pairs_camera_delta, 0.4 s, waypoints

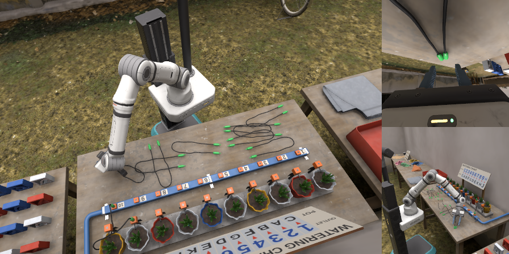R -433 155 1010, -56 6 82, -52 75 -41, 44. Base. Camera 969, -5 -52 -85

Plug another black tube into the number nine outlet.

position x=+24 y=+26 z=+0 rotation rx=+0.0 ry=-0.3 rz=-0.4 grip=-25 | base forward=+0 left=+0 turn_left=+0.0
